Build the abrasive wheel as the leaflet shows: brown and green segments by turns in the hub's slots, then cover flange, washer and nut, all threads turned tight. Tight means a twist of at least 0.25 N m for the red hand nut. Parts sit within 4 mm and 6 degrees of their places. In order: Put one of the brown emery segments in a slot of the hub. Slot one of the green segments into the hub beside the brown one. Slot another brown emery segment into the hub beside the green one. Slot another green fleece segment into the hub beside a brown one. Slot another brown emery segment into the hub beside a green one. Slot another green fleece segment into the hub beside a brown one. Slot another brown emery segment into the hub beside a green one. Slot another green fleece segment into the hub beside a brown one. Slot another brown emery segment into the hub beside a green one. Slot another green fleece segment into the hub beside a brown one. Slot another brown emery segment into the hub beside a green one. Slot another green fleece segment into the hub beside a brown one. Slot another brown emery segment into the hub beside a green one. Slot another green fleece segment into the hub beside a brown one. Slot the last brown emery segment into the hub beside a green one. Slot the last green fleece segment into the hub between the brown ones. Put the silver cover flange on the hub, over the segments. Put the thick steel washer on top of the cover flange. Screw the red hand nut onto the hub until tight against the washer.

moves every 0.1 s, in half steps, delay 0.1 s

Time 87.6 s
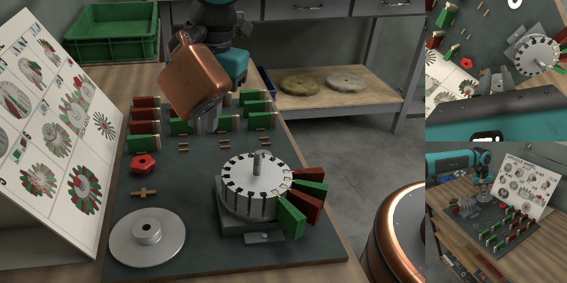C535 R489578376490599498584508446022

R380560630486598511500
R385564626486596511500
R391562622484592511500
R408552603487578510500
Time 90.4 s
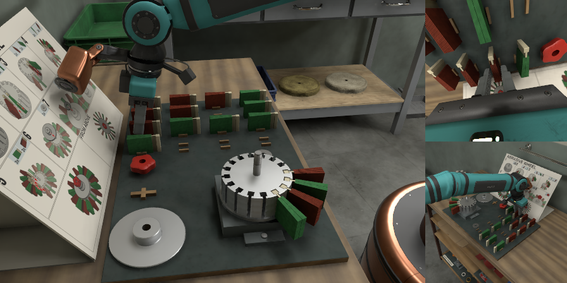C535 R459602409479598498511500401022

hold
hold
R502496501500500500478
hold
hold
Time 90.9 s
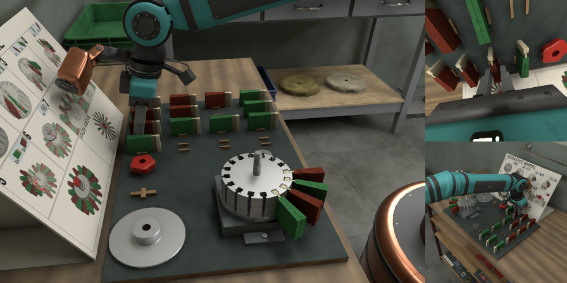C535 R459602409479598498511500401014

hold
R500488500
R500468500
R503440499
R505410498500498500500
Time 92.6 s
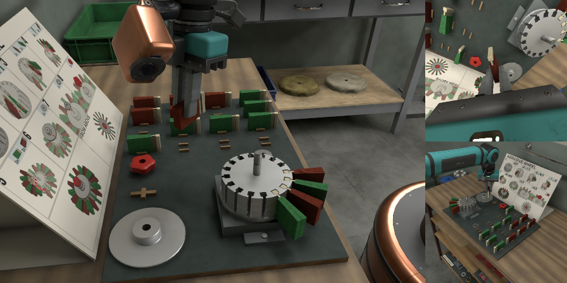C535 R491572368491599488583501445013

R609500369494420499500
R608502371491420500500
R599516382491428500500
R582538401491440500500
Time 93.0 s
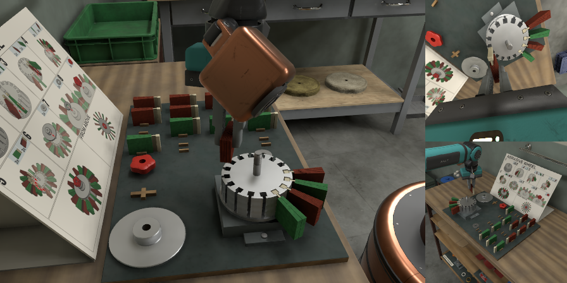C535 R506572349497599484598500480013

R560556428494456499500
R537558457496472500500
R521544479
R510526493
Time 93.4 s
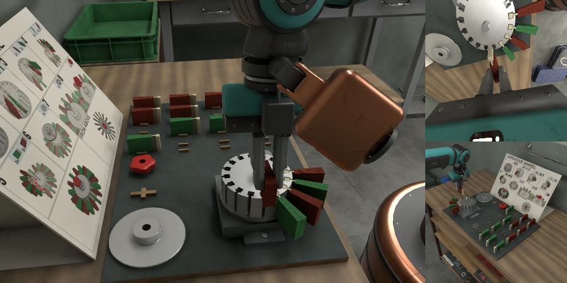C535 R517580335502598480600500510013

hold
hold
hold
hold
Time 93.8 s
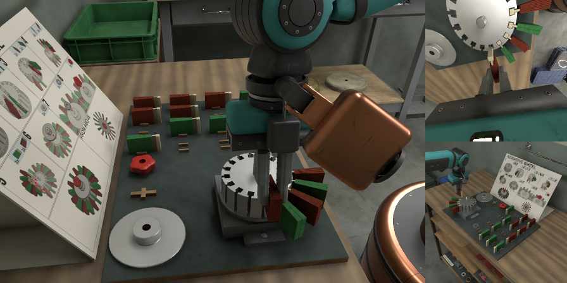C535 R517582334502598480599500511013

hold
hold
R503498503
hold
hold
R501496503
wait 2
R501502503
R501506503500502500500
R501512503
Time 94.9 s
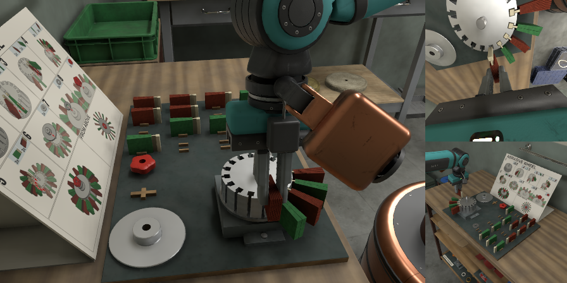C535 R517583334502598480599500511013

R502516501
R504526502
R504534502
R501540503
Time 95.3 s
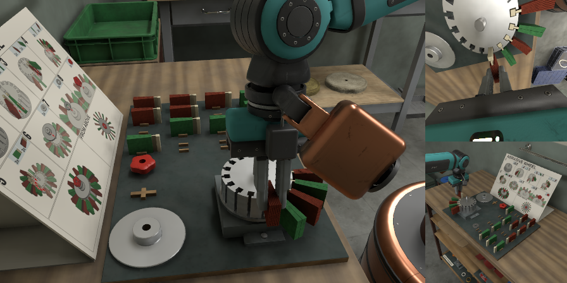C535 R517586334502598480599500510013

R501542503
R501534503
R502524501
hold
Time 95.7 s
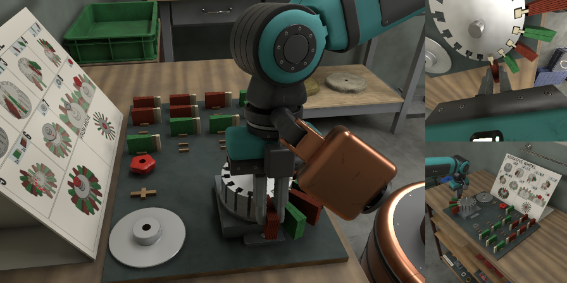C535 R517593334502598479599500510013

R504506502
hold
R501498503
hold
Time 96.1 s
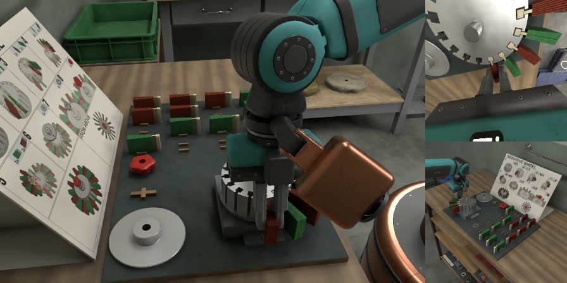C535 R518594334502598480599500510013

hold
hold
R502496501500500500510
R502496501500500500509
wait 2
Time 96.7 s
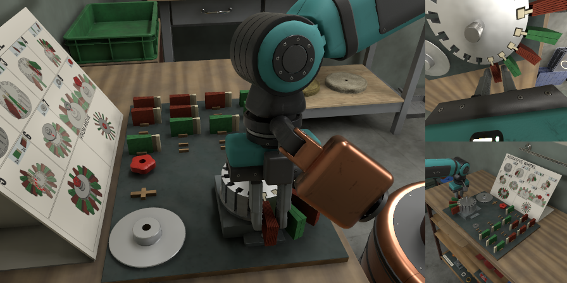C535 R517594334502598480599500510022

R503494503
R503478503
R503456503
R501426507500502500500
R499404517501508498500
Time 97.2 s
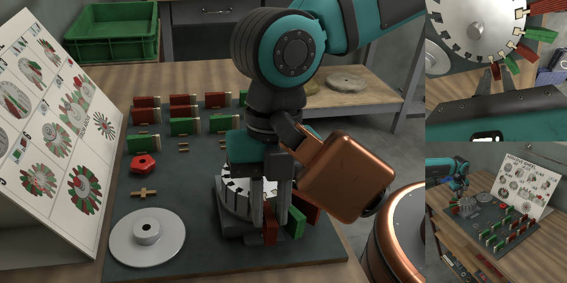C535 R517592335502598480599500510022

R491406544504524495500
R485426577506542492500
R477456615509562489500
R472478641512578488500
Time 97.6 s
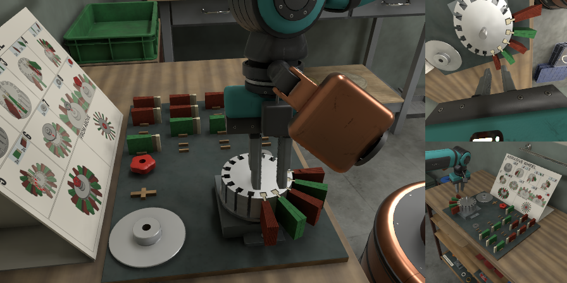C535 R516578340502598481600498500022

R470498660514588489500
R468514670514594489500
R467532672515594491500
R466546673515596491500
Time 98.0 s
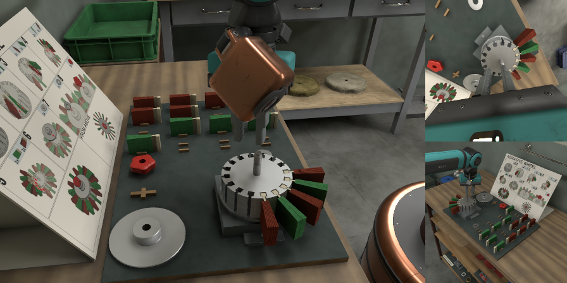C535 R511577363502599486589492455022

R467558672516596494500
R467564672515596496500
R469564663514590498500
R472558652513584499500
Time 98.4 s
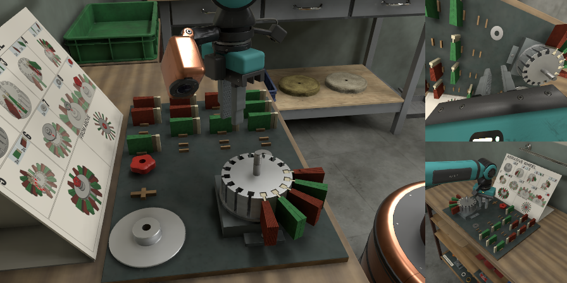C535 R505586394501600494548494412022

R477544621511566500500
R485530587509548500500
R491518549506526501500
hold
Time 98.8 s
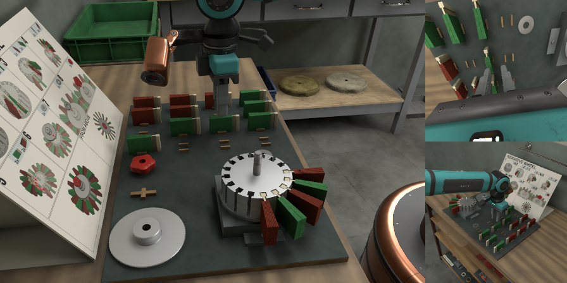C535 R502593413500600499514498401022

hold
R501498503502502501500
hold
hold
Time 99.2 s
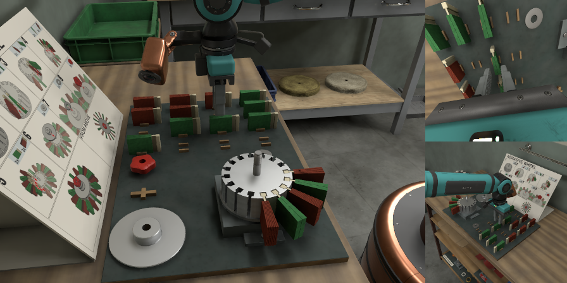C535 R501594414500600500511500401022

R503512499
R503526499
R503538499
R500540500
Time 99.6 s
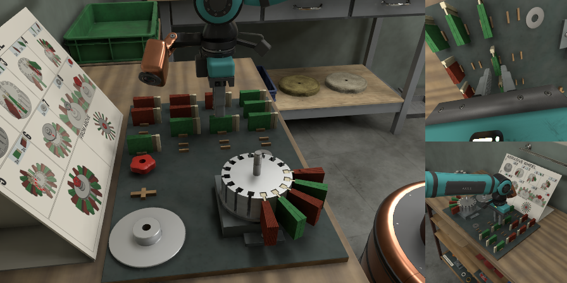C535 R501597414500600500510500401022

R502532501
R502520501
hold
R503502499
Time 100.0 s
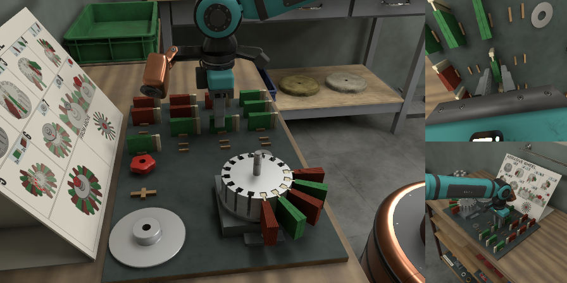C535 R501602414500600500510500401022

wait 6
R501498498
hold
hold
R503498499500498500478
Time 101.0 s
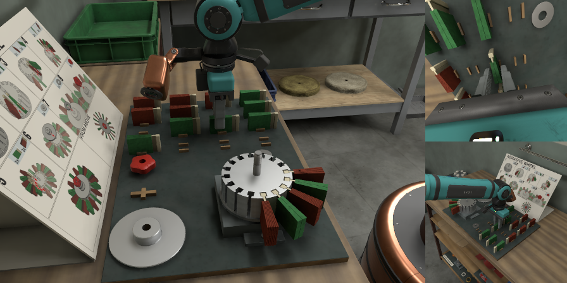C535 R501602414500600500510500401022

hold
hold
hold
R502486501
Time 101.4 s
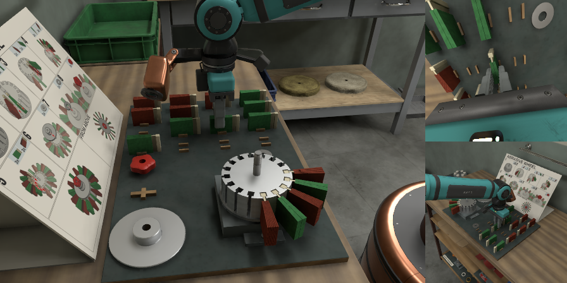C535 R501602414500600500511500401013

R502468501
R501440498
R502410496
R504388482500492500500
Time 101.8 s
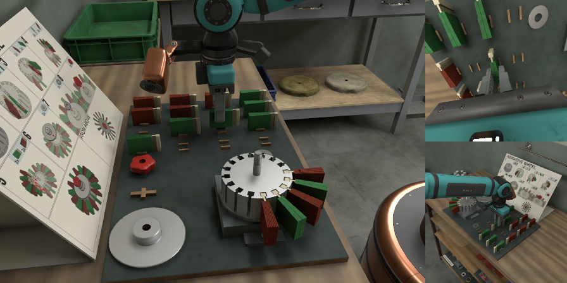C535 R501597414500600500511500401013

R506378457500482500500
R509384421500466500500
R513398383500450500500
R518424357500440500500
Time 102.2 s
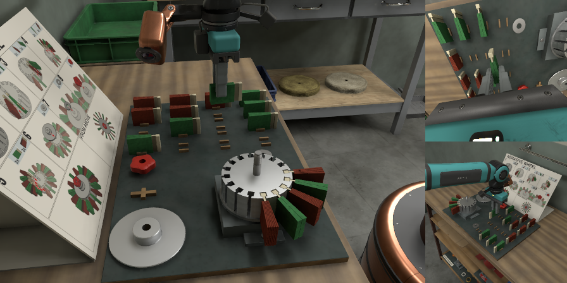C535 R502579406500600501523501403013

R520454342498432499500
R521478336498430499500
R520492334498428499500
R521498332498428499500
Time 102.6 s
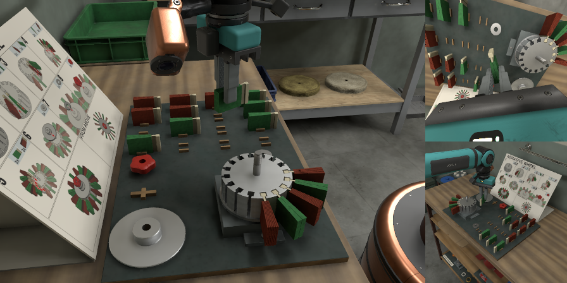C535 R505571378500600501560501420013

R521498332498428499500
R520500334498428499500
R520502338498430499500
R518520357498438499500
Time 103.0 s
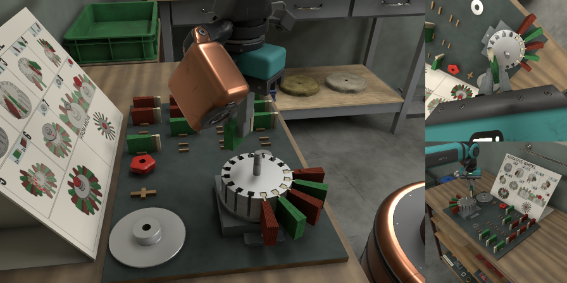C535 R507571355500600501584501446013

R514542386498452499500
R510556423498466499500
R506560457
R504546482
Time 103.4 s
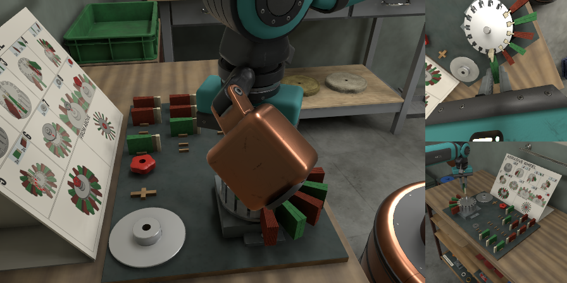C535 R509578337500600501595500470013

hold
hold
hold
hold
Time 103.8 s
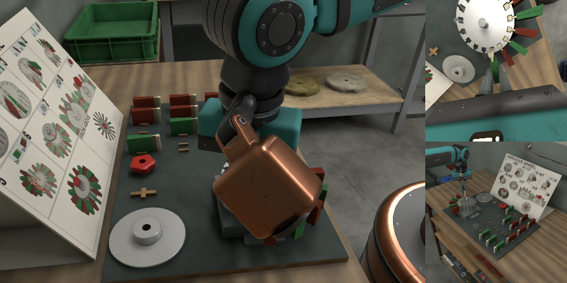C535 R509582335500600500596500472013

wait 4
R503498503
hold
hold
R501496503
hold
hold
R502502501
R502506501
R502512501500498500500
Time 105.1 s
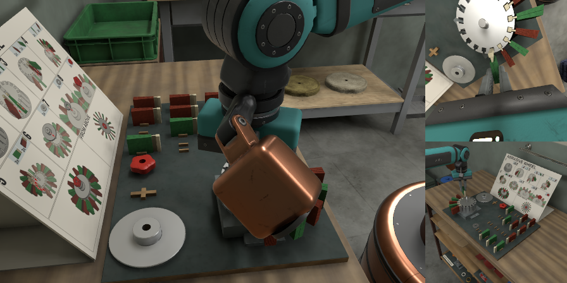C535 R509583336500600500596500472013

R502516501
R502526501
R502536501
R501542503
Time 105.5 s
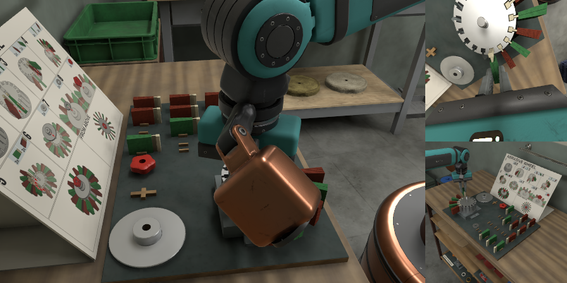C535 R509586335500600500596500473013

R501542503
R501534503
R502524501
hold
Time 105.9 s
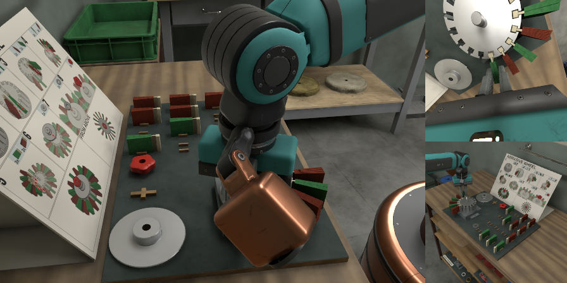C535 R509593336500600500596500473013

hold
hold
hold
R501498503499500502510
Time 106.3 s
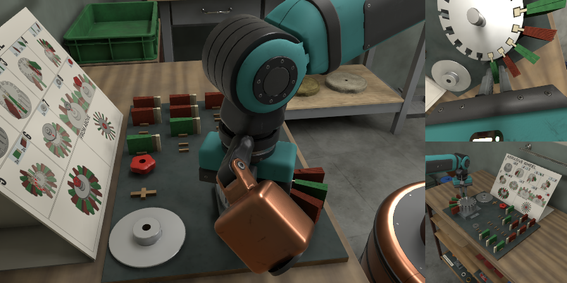C535 R509594335500600500596500473013

R501498503499500502509
hold
hold
R502494501
R504478502
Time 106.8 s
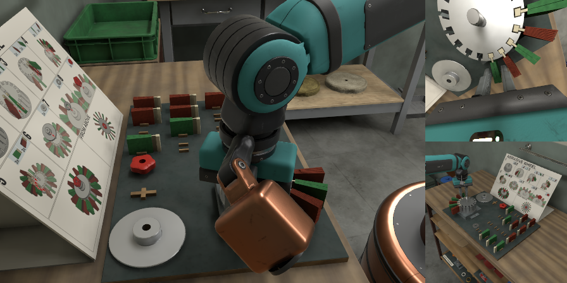C535 R509594336500600500596500473022

R503458503
R501438507500502500500
R497430516500506500500
R488444543500516500500
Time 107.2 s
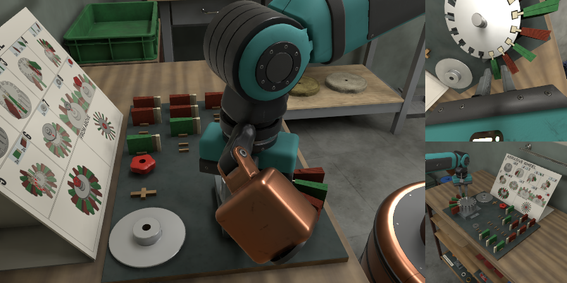C535 R509588336500600500596500472022

R476468573500528500500
R464486611500542500500
R454494637500552500500
R449498657500558500500
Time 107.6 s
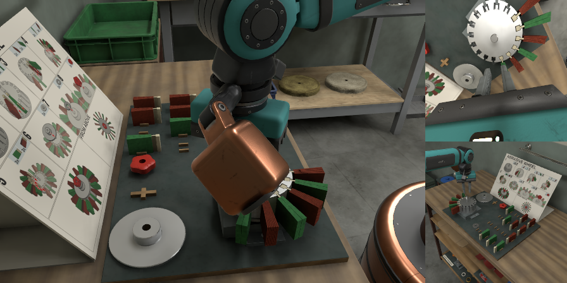C535 R506583345500600500592500460022

R447502663500560500500
R447510667500562500500
R447518667502562501500
R447524667502562501500
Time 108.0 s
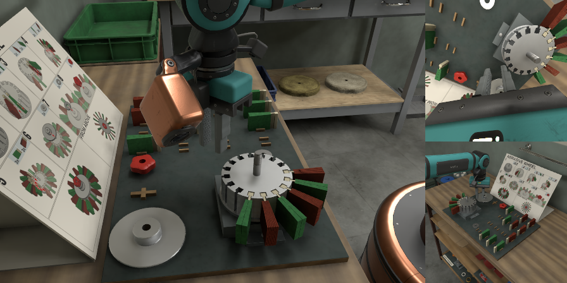C535 R497584370500600499574499433022

R445530666502562501500
R445534666502562501500
R445534666502562501500
R449532659502558501500
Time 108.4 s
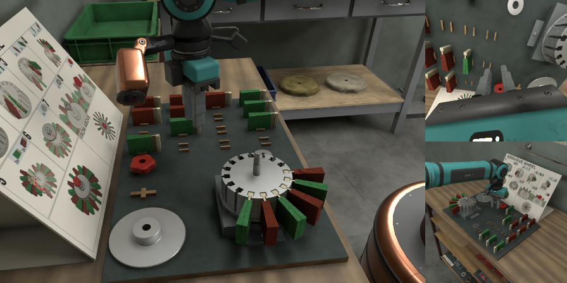C535 R489588396500600499547499412022

R453528645502554501500
R462520614502542501500
R472512582502530501500
R486504546
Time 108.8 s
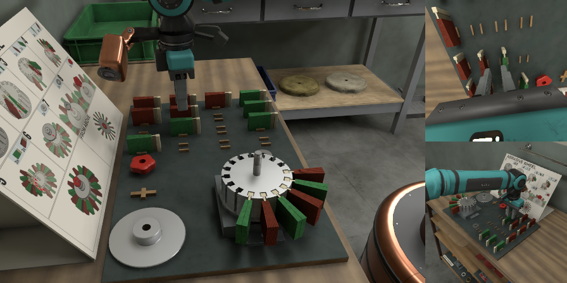C535 R481593420500600499518499402022

R494502524502508501500
hold
hold
hold
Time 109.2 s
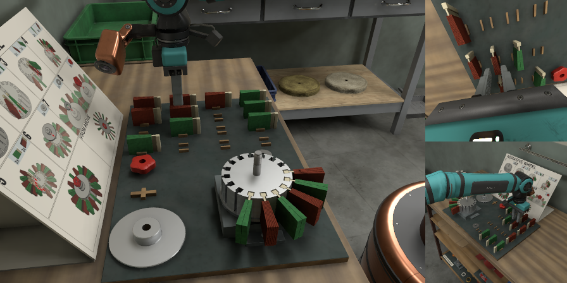C535 R479594426500600500511500401022

hold
hold
hold
R502496496
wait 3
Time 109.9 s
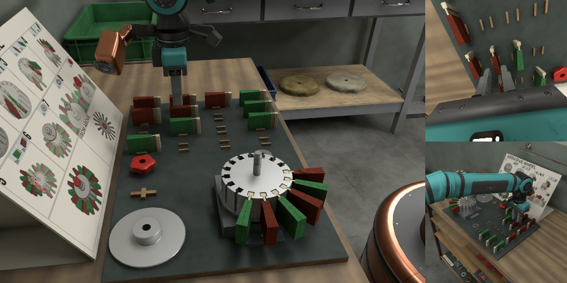C535 R479594426500600500511500401022

hold
R503512499
R503526499
R501538498
R501540498
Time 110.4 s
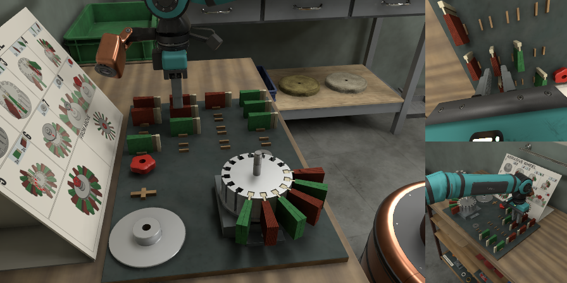C535 R479597425500600500511500401022

R503532499
R503520499
hold
hold
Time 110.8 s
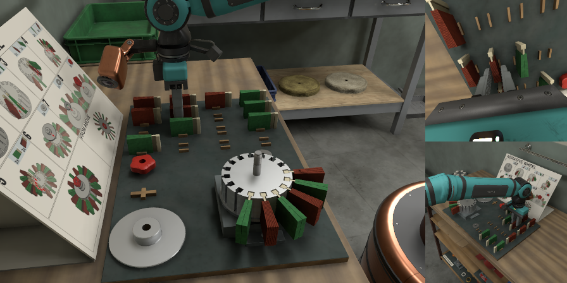C535 R479602425500600500511500401022

hold
hold
R502498501500500500478
hold
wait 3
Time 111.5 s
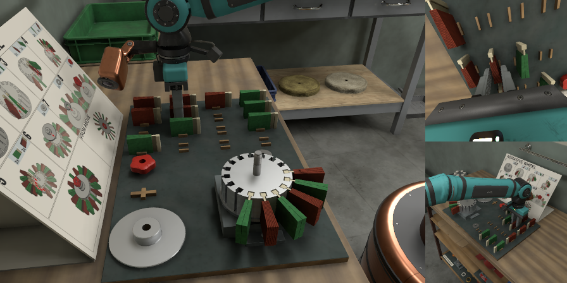C535 R479602425500600500511500401014

hold
R503494499
R503478499
R501456498
R502424496
